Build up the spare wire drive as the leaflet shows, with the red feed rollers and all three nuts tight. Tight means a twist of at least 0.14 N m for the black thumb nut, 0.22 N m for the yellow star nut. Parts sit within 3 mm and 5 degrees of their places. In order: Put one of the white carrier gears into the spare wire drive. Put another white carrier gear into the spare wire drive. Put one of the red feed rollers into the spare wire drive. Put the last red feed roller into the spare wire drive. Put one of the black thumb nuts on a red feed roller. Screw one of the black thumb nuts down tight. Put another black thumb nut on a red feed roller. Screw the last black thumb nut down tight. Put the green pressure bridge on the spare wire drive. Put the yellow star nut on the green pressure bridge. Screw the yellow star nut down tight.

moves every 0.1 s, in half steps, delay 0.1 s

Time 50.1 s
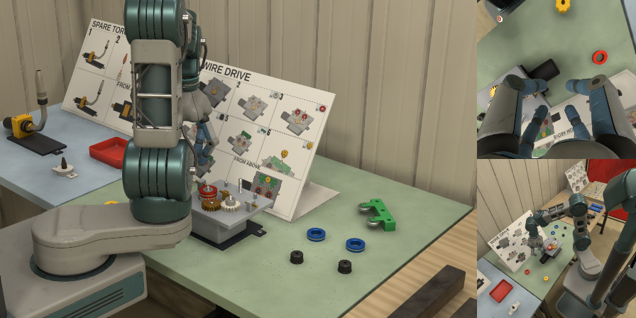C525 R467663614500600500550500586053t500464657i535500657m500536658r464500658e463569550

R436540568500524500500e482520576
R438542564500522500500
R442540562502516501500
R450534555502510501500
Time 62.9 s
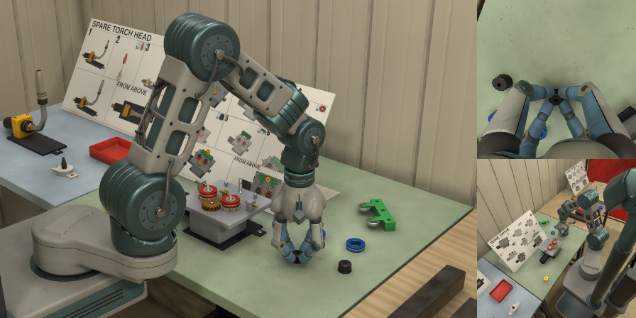C525 R528690553500600500434500575018t500481656i517500657m500518657r480500657e485575523

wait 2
R497478501500496500500
R493456505500490500500
R479440514500472500500
R465432522500454500500
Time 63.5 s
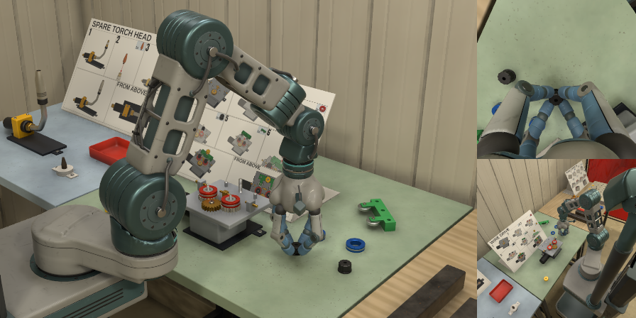C525 R527684553500600500430500571018t500481656i517500657m500518657r480500657e482573522

R455430528500442500500
R452432531500438500500
R449438536499436502500
R445442539499434502500
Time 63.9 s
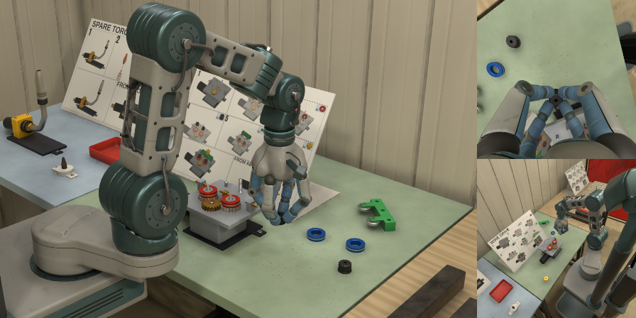C525 R517669559501600500407501536018t500481656i517500657m500518657r480500657e472569517

R441454543499434502500
R436464547499436502500
R433478553499438502500
R431488556500438500500
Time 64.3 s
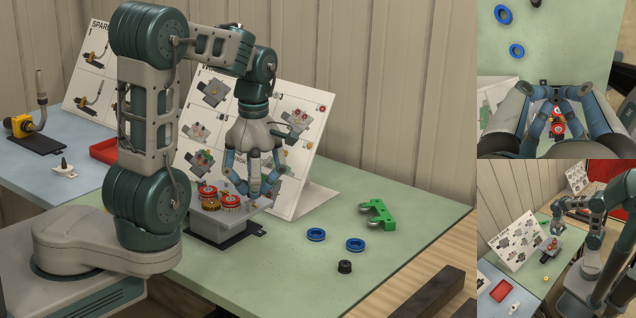C525 R505660569501600500401501489018t500481656i517500657m500518657r480500657e465568515

R431498556500436500500
R431502556501438503500
R435508553501442503500
R443512547500448500500
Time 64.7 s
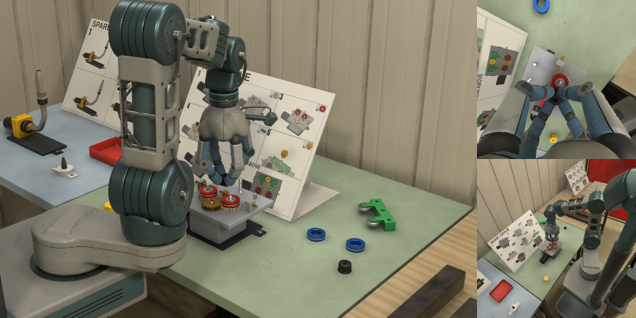C525 R488660582500600500419500442018t500481656i517500657m500518657r480500657e465567519

R460516533500462500500
R475520521502478501500
R491514509
hold
